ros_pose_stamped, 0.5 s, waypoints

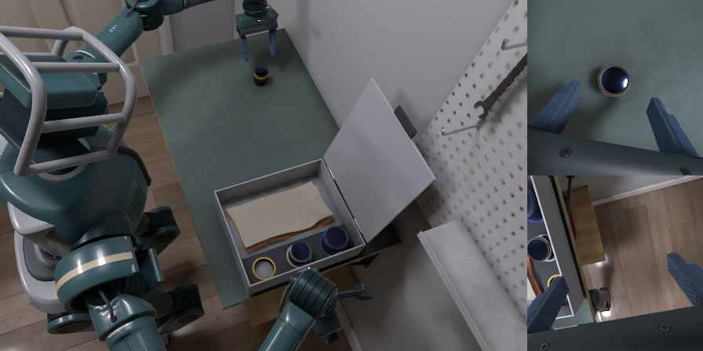R 406 -386 207, 26 1 -97, 0 -100 -1, 110. L 577 376 98, 0 -42 -91, -100 1 0, 75. Base. Camera 164 -510 1119, 24 42 -87, 93 -36 7
right_pose: {position: {x: 0.4063, y: -0.3863, z: 0.2066}, orientation: {x: -0.991, y: 0.002, z: -0.130, w: 0.004}}
right_gripper: {position: 0.1100}
left_pose: {position: {x: 0.5771, y: 0.3758, z: 0.0982}, orientation: {x: 0.688, y: -0.693, z: 0.151, w: 0.152}}
left_gripper: {position: 0.0749}
base: {forward: 0.0000, left: 0.0000, turn_left: 0.000}

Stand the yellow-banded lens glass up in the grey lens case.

right_pose: {position: {x: 0.4064, y: -0.3863, z: 0.2066}, orientation: {x: -0.991, y: 0.002, z: -0.130, w: 0.004}}
left_pose: {position: {x: 0.5763, y: 0.3495, z: 0.0409}, orientation: {x: 0.689, y: -0.693, z: 0.151, w: 0.152}}
